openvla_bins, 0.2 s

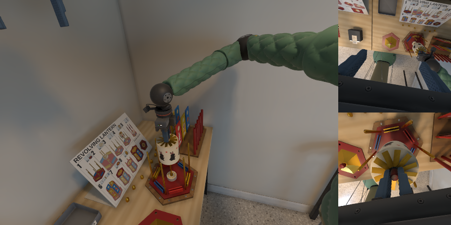R -10 113 692, 9 87 48, 26 -49 83, 15. L -269 -183 311, 10 87 48, 39 -48 79, 110. Base. Camera 710, -9 -87 -48

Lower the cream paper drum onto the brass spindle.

128 133 131 128 128 128 21 128 128 128 128 128 128 255 128 128 128
